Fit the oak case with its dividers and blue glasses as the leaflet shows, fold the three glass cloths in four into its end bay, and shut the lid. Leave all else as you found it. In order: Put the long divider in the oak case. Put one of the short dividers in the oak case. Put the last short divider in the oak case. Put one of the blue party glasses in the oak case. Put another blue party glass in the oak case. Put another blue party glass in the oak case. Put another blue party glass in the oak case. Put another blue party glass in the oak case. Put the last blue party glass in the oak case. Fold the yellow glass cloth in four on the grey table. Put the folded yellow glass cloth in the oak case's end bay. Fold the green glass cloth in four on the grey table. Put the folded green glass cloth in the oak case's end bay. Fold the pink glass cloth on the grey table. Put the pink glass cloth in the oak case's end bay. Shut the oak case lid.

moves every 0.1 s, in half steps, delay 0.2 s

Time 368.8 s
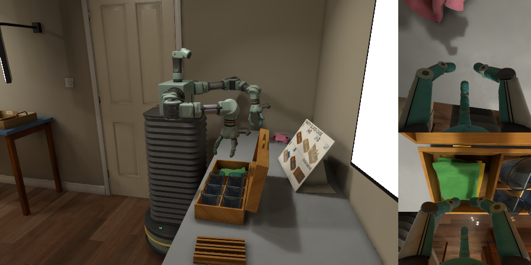C517 R535630577501600500432500427058t500481647i516510647m437536647e465570569 L604632728515599497548490413041t500528647i525486646m475486647e564567793

L600484545501520473500
L600492545501518473500
L592496540501516475500
L579498536500512477500
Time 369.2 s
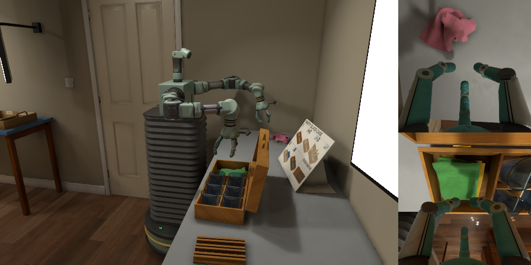C517 R535630577501600500432500427058t500481647i516510647m437536647e465570569 L620628735529595494535483408041t500528647i525486646m475486647e562566796

L560498527499510484500
L541498520499506488500
L522496512
hold
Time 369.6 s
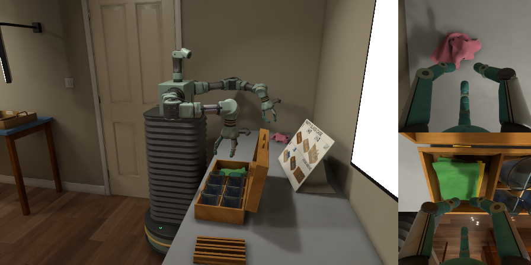C517 R536630577501600500432500427058t500481647i516510647m437536647e465570569 L634628740540591491526479406041t500528647i525486646m475486647e562569797

hold
L499498502
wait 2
L501502502502504499500t500504500i503498500m497498500
L505504503506508498500
L513512503510514497500t500503500
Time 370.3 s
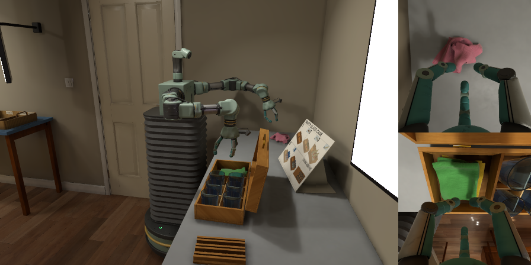C517 R535630577501600500432500427058t500481647i516510647m437536647e465570569 L635628740541591491525479406041t500529647i525486646m475486647e562569797

L521516502515520496500
L530524504519524495500
L536528502523530493500
L541530505525532493500
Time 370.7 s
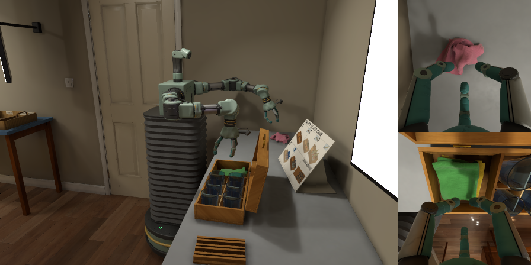C517 R535630577501600500432500427058t500481647i516510647m437536647e465570569 L637630741541591492520483403048t500532647i527484646m472484647e563570795

L540530503527534492500
L541530505527534492500
L540532503527534492500
L541532505527534492500
